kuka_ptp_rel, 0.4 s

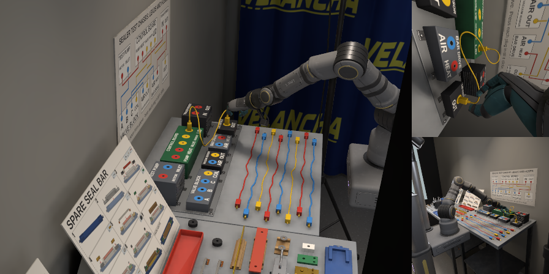R joints -37 40 -51 110 -138 9 123, 569 -157 108, 11 -70 -70, 99 9 7, 12, tips 13 22 105, 13 57 106, 5 36 62. Torso joints 574. Base. Camera 341 1757 969, 15 -88 -44, -98 -19 3

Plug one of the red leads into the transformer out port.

PTP_REL {A1 14.85, A2 -1.80, A3 10.37, A4 4.78, A5 -8.34, A6 6.75, A7 2.16}
GRIP(11.5)
